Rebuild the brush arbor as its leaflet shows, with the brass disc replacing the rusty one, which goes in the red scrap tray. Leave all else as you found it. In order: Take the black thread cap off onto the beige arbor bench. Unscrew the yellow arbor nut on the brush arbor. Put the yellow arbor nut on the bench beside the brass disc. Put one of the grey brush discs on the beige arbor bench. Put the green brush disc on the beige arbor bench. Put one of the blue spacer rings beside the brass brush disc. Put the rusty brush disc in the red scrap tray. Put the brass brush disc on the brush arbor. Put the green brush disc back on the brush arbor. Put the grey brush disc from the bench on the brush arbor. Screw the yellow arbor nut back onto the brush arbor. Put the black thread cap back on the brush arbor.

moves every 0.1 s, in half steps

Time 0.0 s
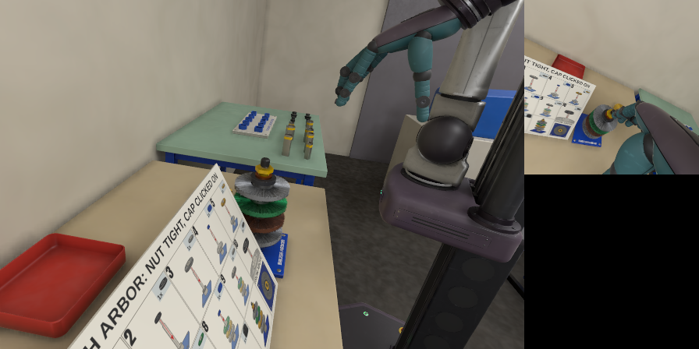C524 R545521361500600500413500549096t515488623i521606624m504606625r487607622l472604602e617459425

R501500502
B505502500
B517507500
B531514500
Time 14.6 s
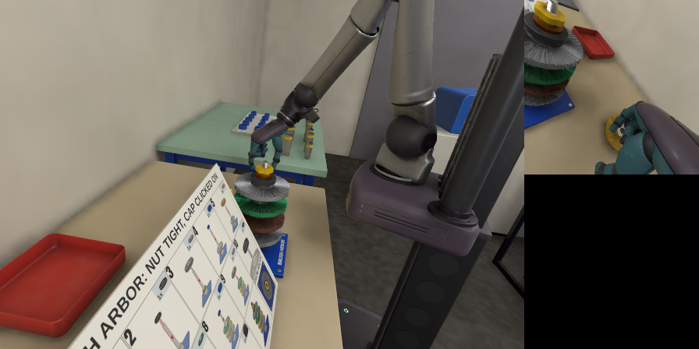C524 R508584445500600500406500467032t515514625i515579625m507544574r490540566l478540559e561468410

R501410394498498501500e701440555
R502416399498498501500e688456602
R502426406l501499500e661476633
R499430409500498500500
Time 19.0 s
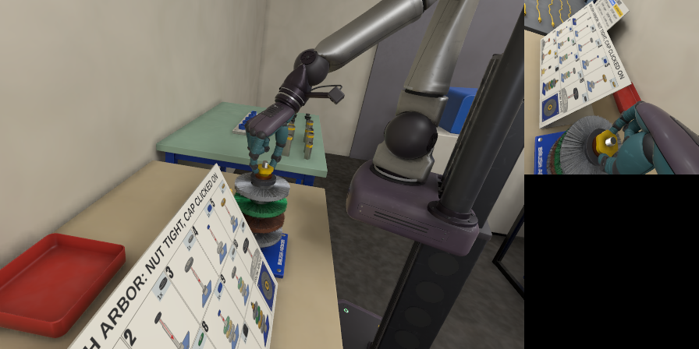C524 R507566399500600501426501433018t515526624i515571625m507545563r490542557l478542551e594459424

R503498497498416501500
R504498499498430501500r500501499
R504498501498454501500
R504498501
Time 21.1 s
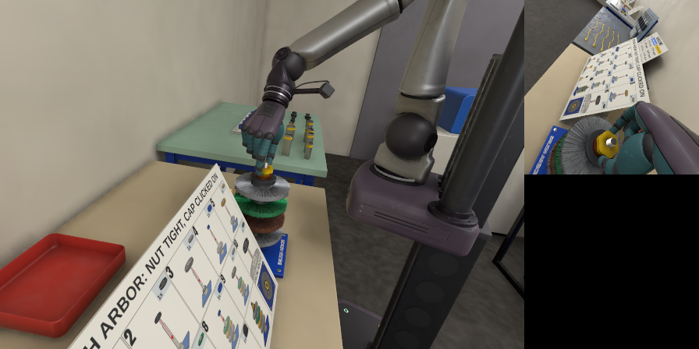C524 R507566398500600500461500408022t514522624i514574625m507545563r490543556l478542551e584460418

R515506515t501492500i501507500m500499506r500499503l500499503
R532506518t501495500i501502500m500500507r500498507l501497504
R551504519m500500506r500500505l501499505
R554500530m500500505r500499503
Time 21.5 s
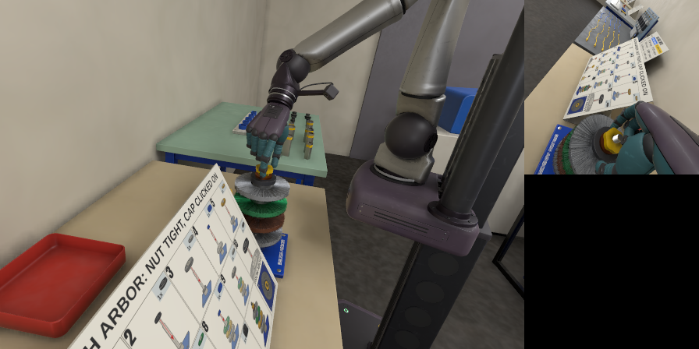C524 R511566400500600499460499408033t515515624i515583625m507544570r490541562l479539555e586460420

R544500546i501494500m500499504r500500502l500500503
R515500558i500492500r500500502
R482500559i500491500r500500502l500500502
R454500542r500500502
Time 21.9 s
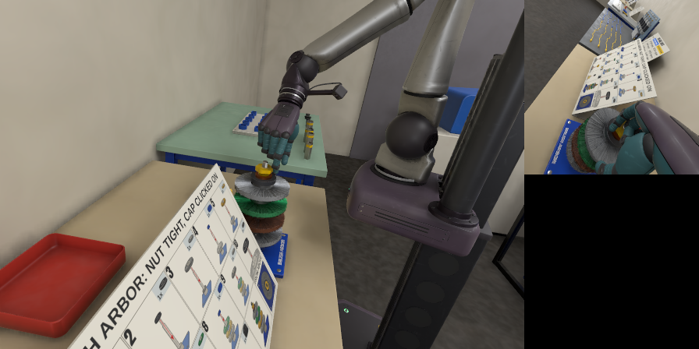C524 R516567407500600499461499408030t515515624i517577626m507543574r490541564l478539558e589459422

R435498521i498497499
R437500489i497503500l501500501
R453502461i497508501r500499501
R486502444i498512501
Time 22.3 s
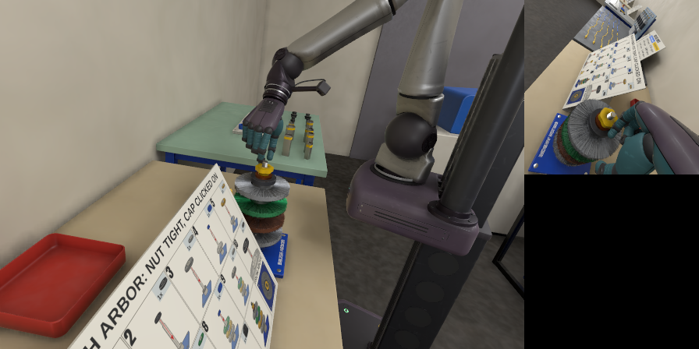C524 R506566409500600499460499408024t515515624i515566624m507543574r490541565l479539560e581461418

R520502438i499515501
R553502451i499514501
R574500474i500507500
R567498514i502499500
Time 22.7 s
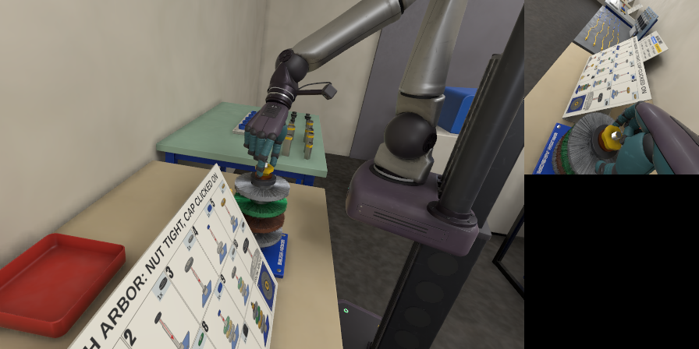C524 R510566401500600500460500408034t515516624i513586625m507543574r490540566l479539560e586460420

R545498541i502496500
R512500557i502494500
R481498557i501492500
R452498543i499491500e444508466
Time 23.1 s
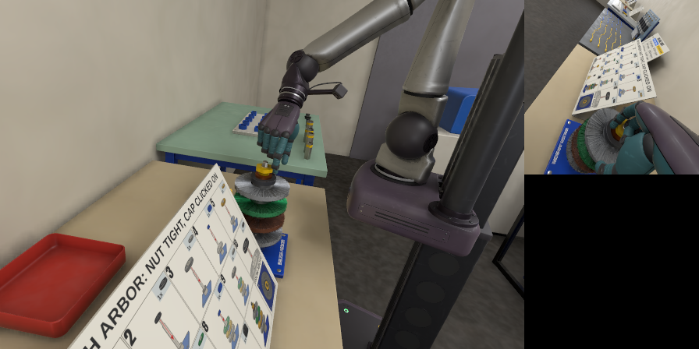C524 R516566407500600499461499408033t516515624i518583625m507543574r490540566l479539560e590459422

R434498523i498492500e433510461
R433500490e443510462
R452502462502502499500i497507501
R485504442i496511501
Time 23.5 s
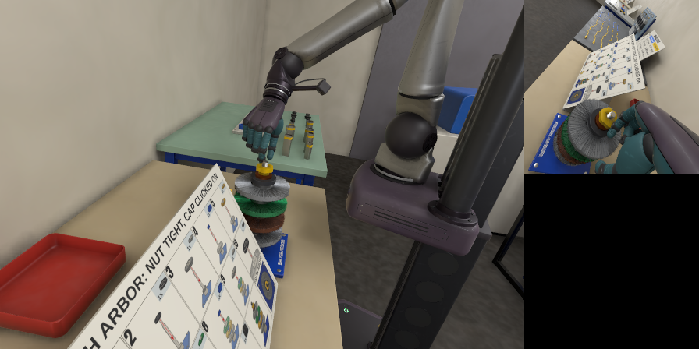C524 R506566409500600499460499408024t515515624i516565624m507543574r490540566l479539560e581461417

R519502436i497515502
R550502450i498515501
R573502473i500508500
R566498512i501500500
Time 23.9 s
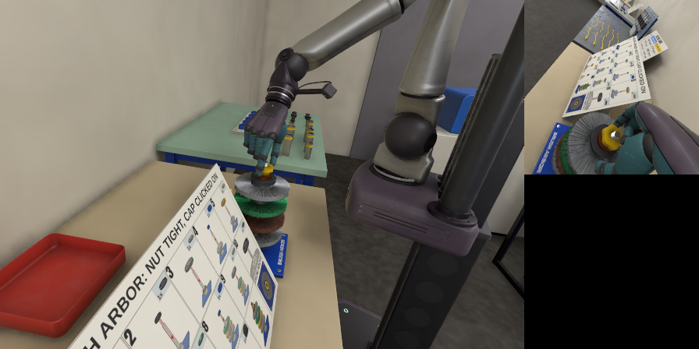C524 R510566401500600500460500408034t516516624i512586625m507543574r490540566l479539560e587460420

R545498541i502496500
R512498557i501494500
R482498559i501490500
R453498545i499489500
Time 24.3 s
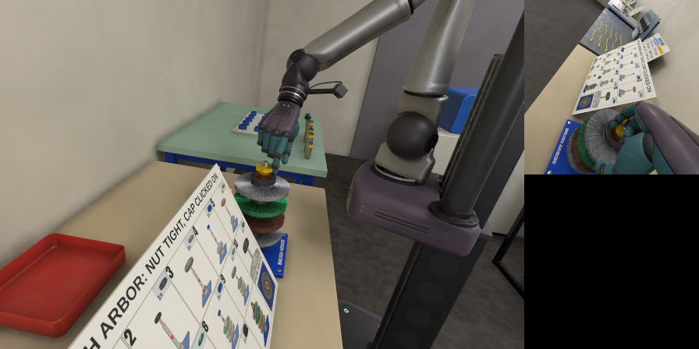C524 R516566407500600500462500408034t516515624i518585626m507543574r490540566l479539560e590459422

R432500524i498490499
R433500490
R451502460i497506500
R487502441i497510501
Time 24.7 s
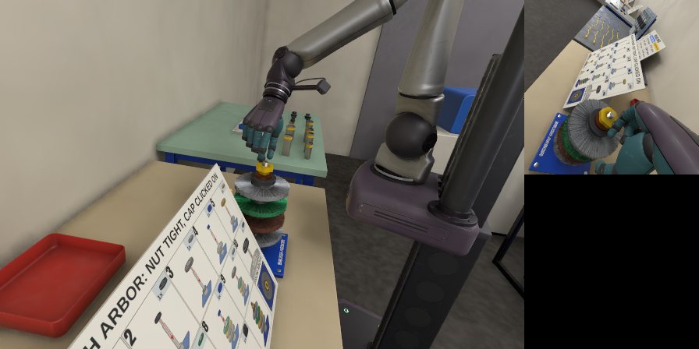C524 R506565409500600500460500408024t515515624i516566624m507543574r490540566l479539560e581460418

R522502438i497514502
R553502451i499513501
R573502473i500507500
R566500512i501498500
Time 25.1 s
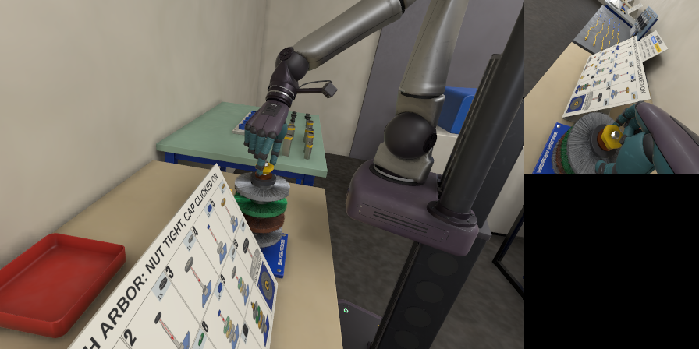C524 R510566401500600500460500408034t515516624i512587625m507543574r490540566l479539560e587460420

R545498541i502494500
R512498557i502492500
R481498557i501490500
R452500543i500490500e444508464
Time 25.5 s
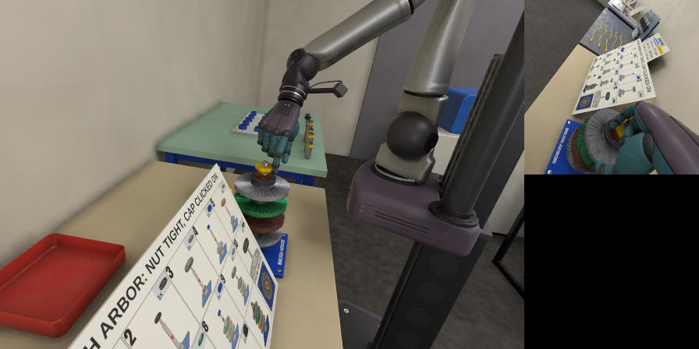C524 R516566407500600500461500408032t516515624i517581625m507543574r490540566l479539560e590459423

R433500521i498493500
R435500490i498501500
R451504460i497507501
R487504441i497511501
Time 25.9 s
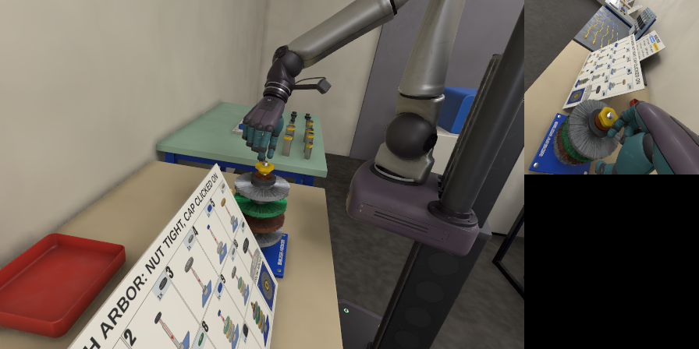C524 R506565409500600500460500408024t515515624i516566624m507543574r490540566l479539560e582461417

R517502435i498514501
R525498441i499513501
R521494450i500507500
R505492474i501501500
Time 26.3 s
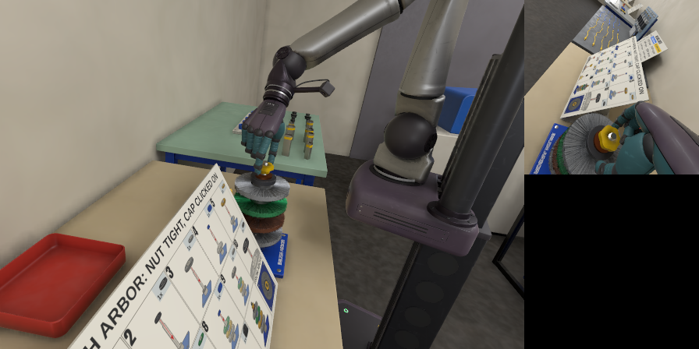C524 R508565400500600500460500408032t515516624i513582625m507543574r490540566l479539560e585460418

Ri501497500
Ri502495500
hold
hold
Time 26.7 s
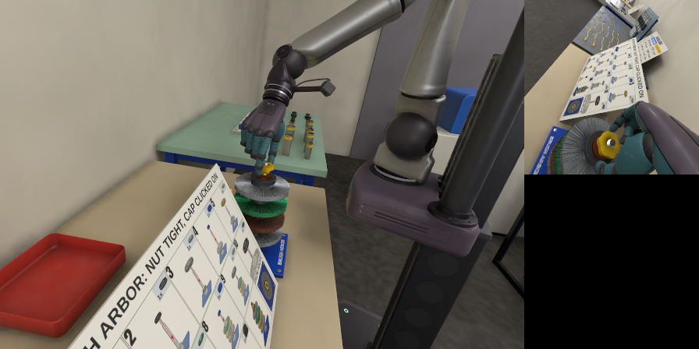C524 R507565398500600500460500408031t515515624i515578625m507543574r490540566l479539560e585460418

Ri500499500
hold
hold
R501500502
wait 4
R507502509
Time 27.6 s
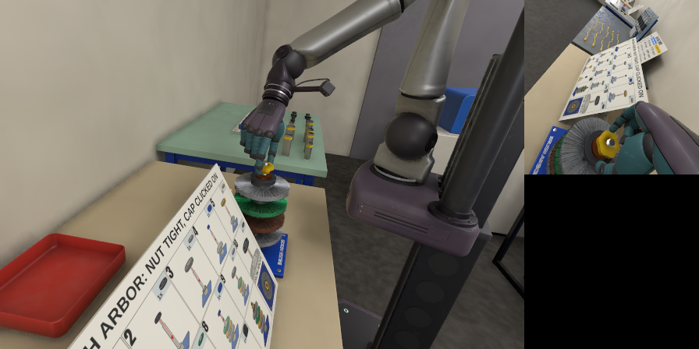C524 R507565398500600500460500408030t515515624i515578625m507543574r490540566l479539560e584460417

R515502516
R535502519
R551500519
R556500530
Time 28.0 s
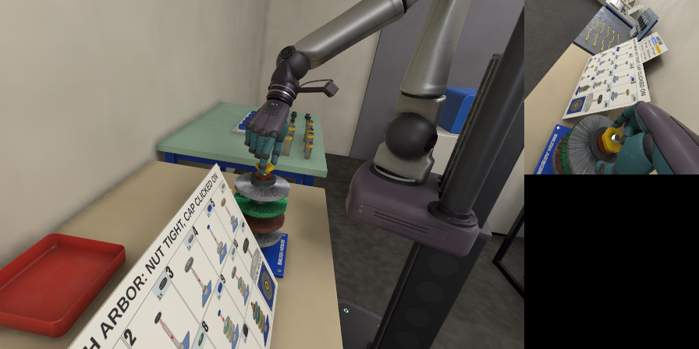C524 R510565400500600500460500408033t515515624i514583625m507543574r490540566l479539560e587460420

R544500546i501493500
R515500558i501491500
R482500561i500490499
R453500545i499492499
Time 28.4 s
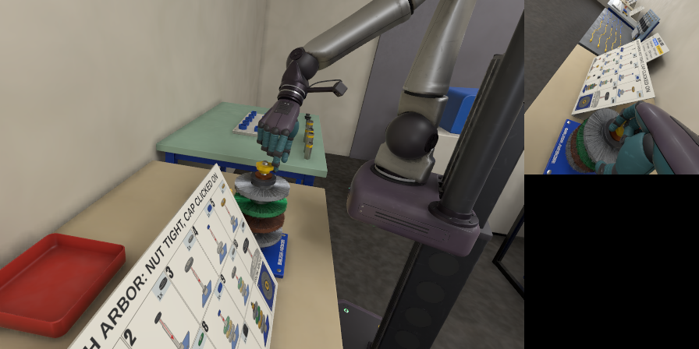C524 R515565407500600500461500408029t515515624i517576625m507543574r490540566l479539560e590459422

R435498521e432510457
R438500489i497503500
R455502461i497508501
R488502443i498511501
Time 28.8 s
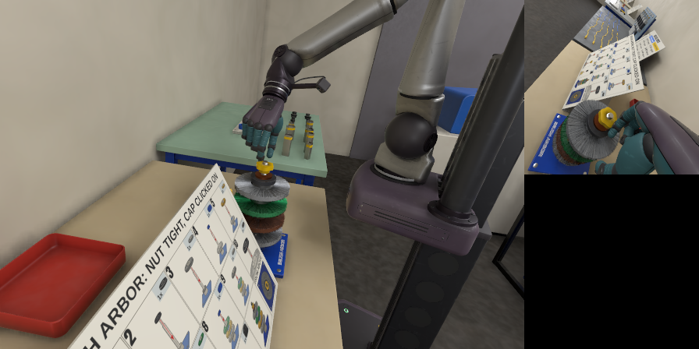C524 R506565409500600500460500408025t515515624i515567624m507543574r490540566l479539560e582461417

R522502439i499513502
R551502454i499511501
R572500475i501505500
R564498513i502498500
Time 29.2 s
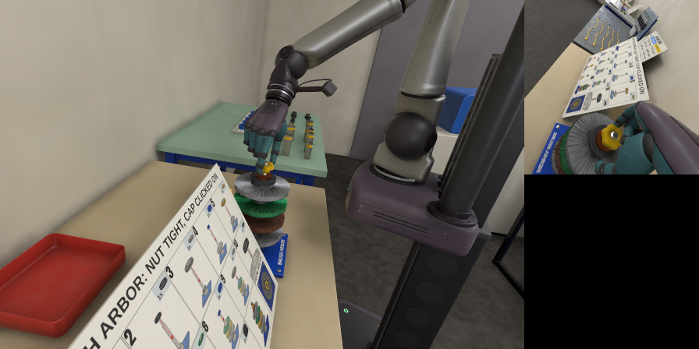C524 R510565401500600500460500408034t515516624i512586625m507543574r490540566l479539560e587460419

R547498541i502494500
R512500557i501493500
R484500561i501490500
R453500545i499489500
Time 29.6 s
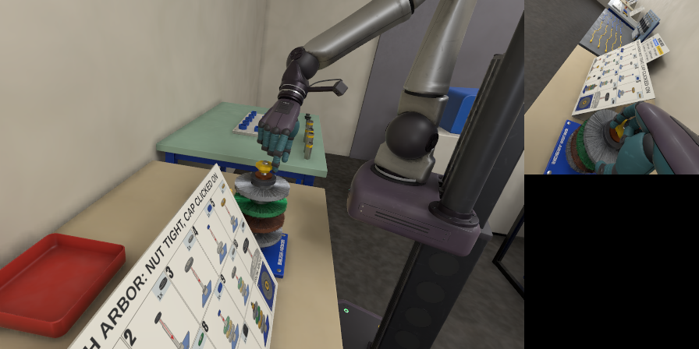C524 R516565407500600500462500408033t516515624i518582626m507543574r490540566l479539560e590459422

R434498523i498491500
R435500492
R453502461i497506500
R488502443i497510501
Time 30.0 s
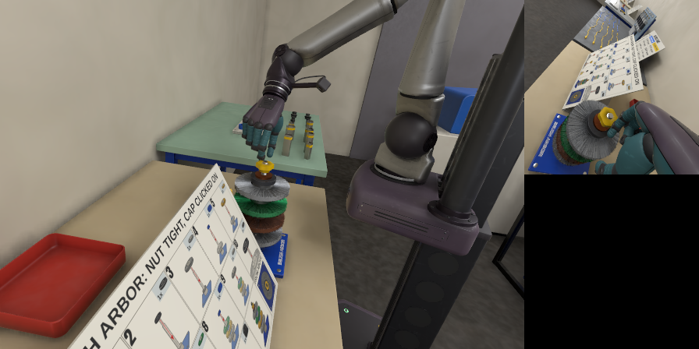C524 R506564409500600500460500408025t515515624i516567624m507543574r490540566l479539560e582460417

R522502438i498512501
R551502454i499509501
R568500476i501502500
R555500482i502497500
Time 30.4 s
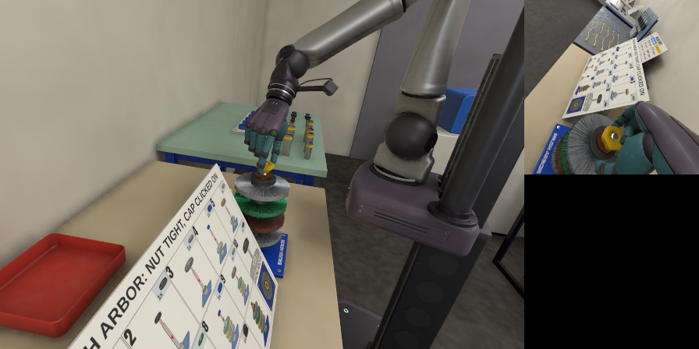C524 R510565400500600500460500408034t515516624i513585626m507543574r490540566l479539560e587459420

R529500477i502494500
R486496479i501495500
R452494491e457508460
R451494502i500498500
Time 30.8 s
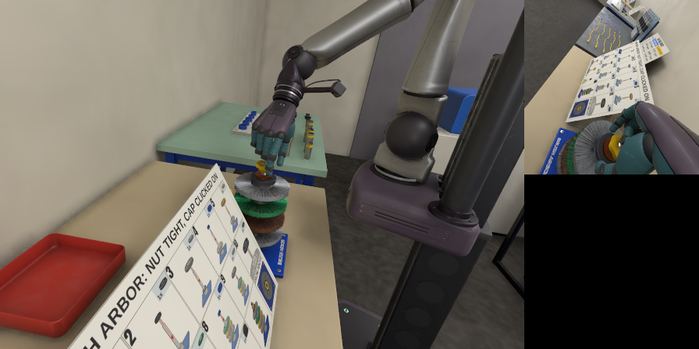C524 R511564398500600500460500408031t515515624i515579626m507543574r490540566l479539560e588459420

R468496503
hold
hold
hold
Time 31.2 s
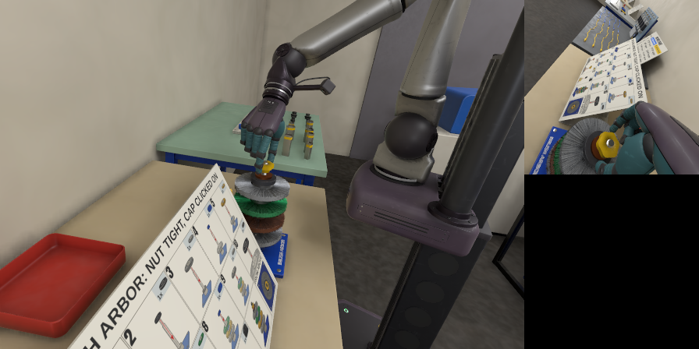C524 R507564398500600500461500408030t515515624i515578626m507543574r490540566l479539560e585460417

hold
Rt499505500i500494500
hold
Ri500494500
Rt500504500i500494500
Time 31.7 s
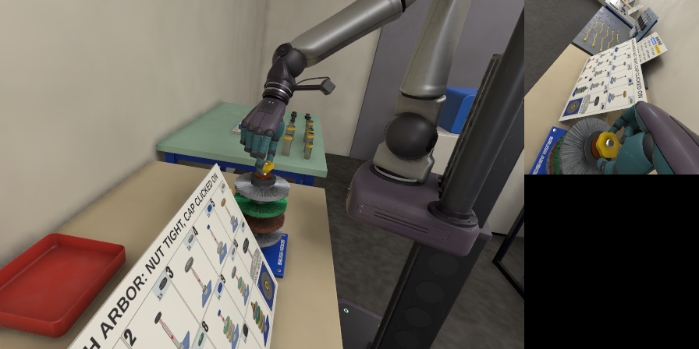C524 R507564398500600500460500408023t515520624i515573626m507543574r490540566l479539560e585460417

Ri500499500
Rt500504500
Rt501500500i500496499
Rt501507499i502488498m500500499r500501499l500500499
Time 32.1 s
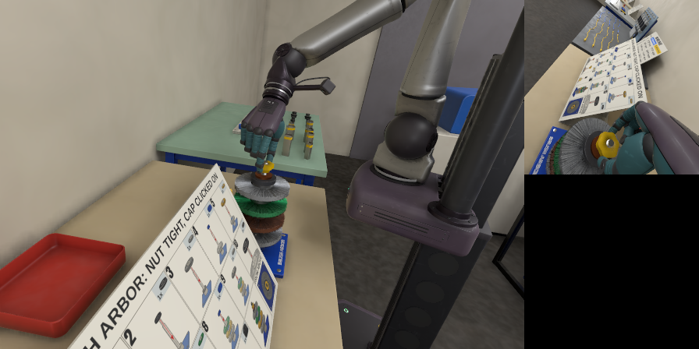C524 R507564398500600500460500408021t515521624i515572626m507543574r490540566l479539560e585460417

Rt501514497i502481496m500500497r500500497l500500497
Rt501517496i503480495
Rt501518495i503479494m500500497r500500497
Rt501519495m500500497r500500497l501501498
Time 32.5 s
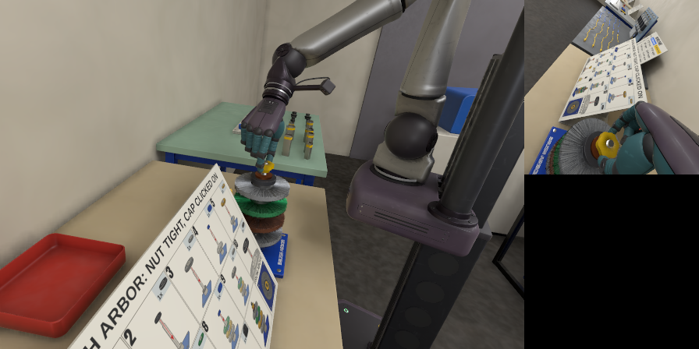C524 R507564398500600500460500408018t515523624i515570626m507543570r490540563l479539557e585460417

Rm500500497r500500497l501501498
Rt501518496m500500497r500500497l501501498
Rm500500497r500500497l500500498
hold
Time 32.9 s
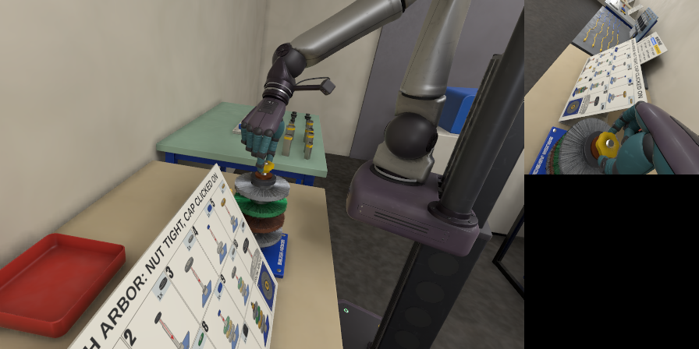C524 R507564398500600500460500408018t515523624i515570626m507543566r490540559l479540554e585460417

R502498501m500500497r500501497l500500498
R502492501
R502486501
R502478501m500501499r499501499l500501498
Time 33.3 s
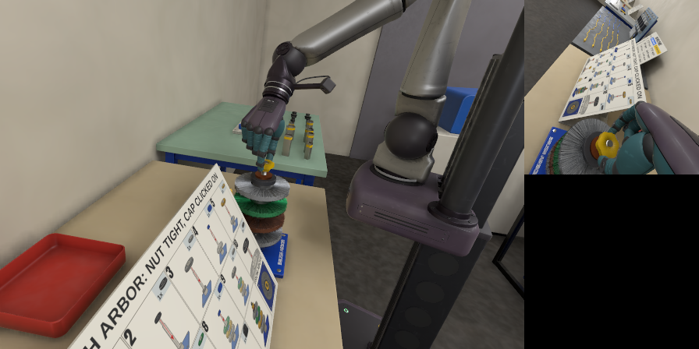C524 R507563398500600500460500408019t515523624i515570626m507543564r490541557l479541552e585460417

R503470503
R502454506
R502444514500502500500t502518495m500501499r500502499
R500452542500506500500
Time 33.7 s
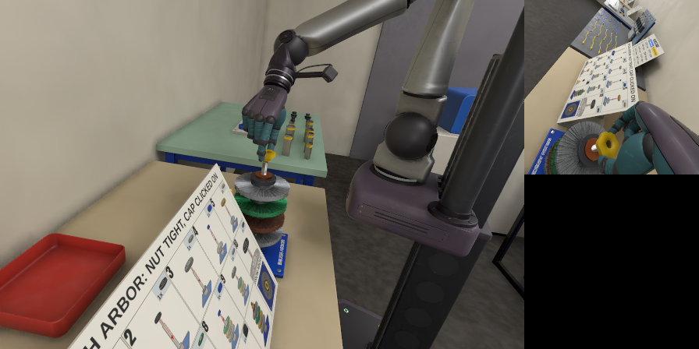C524 R507556399500600500460500408019t515523624i515570626m507545563r490542556l478541551e589459420

R496472572500510500500
R491506600500514500500
R490538615500516500500
R491566619500518500500
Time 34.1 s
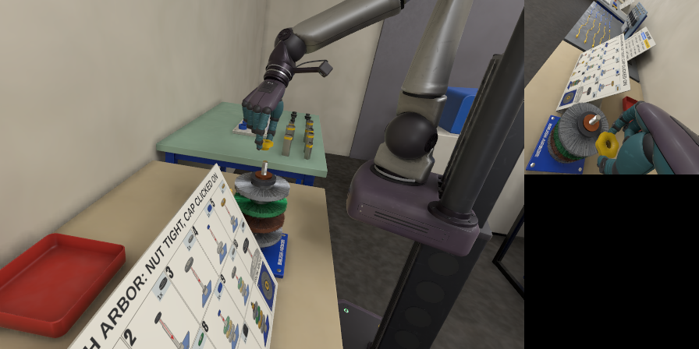C524 R505557414500600500453500412019t516523624i515569626m507545563r490543556l478541551e588459421

R492586617500520500500
R493602606500520500500e377528465
R492614596500520500500e365540472
R495622583500520500500e358550485
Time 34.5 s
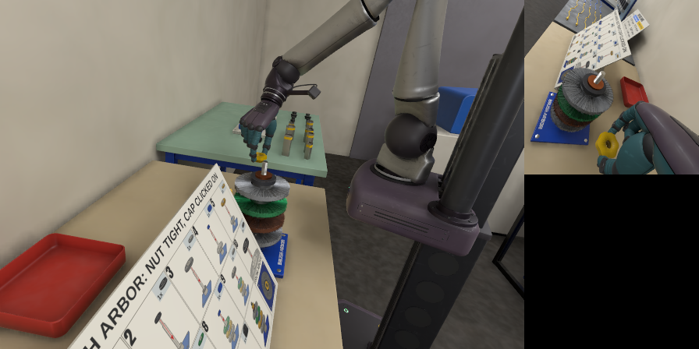C524 R504573430500600499444500417019t516523624i515569626m507545563r490543556l478541551e571463415

R496630572502520499500e361560501
R498636559502520501500e366566512
R499640546502518501500e369576521
R501642533501518502500e377582527
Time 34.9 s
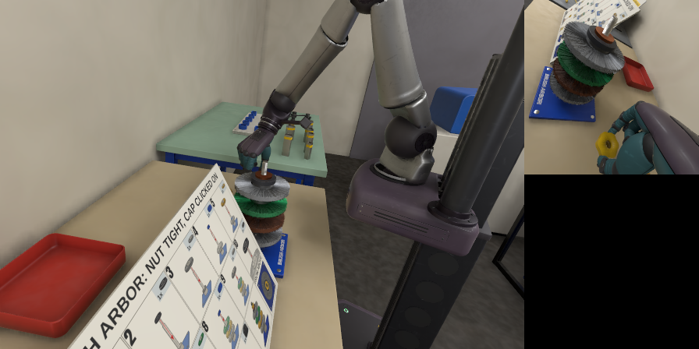C524 R503595440500600500436500423019t516523624i515569626m507545563r490543556l478541551e549473416

R503638524500518500500e387588528
R504622515500516500500e406582527
R504600507e427572521
R503572503501506502500
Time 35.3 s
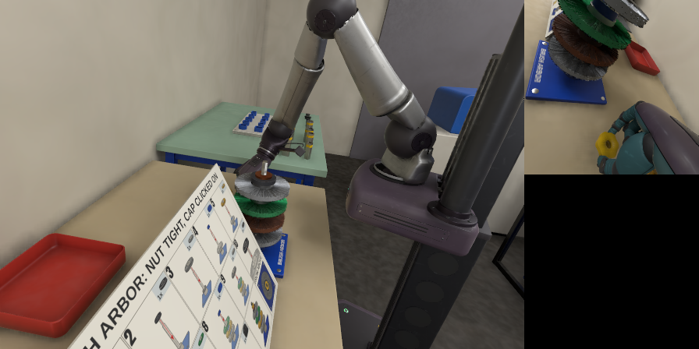C524 R503614442501600500430500429019t516523624i515569626m507545563r490543556l478541551e532486421

R504550501
R502528501
hold
hold
